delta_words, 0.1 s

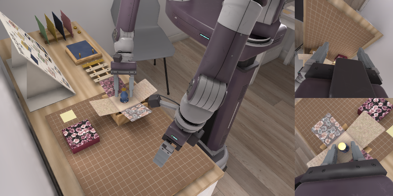R -69 650 695, 1 80 -61, -100 1 -2, 44. L 76 547 381, -23 97 8, -56 -7 -82, 94. Base. Camera 743, 2 69 72, 100 -3 0

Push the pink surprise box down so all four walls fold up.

R right 1 down 1 near 1 tipaway 4 ccw 4 tipleft 1 L right 0 B500500500
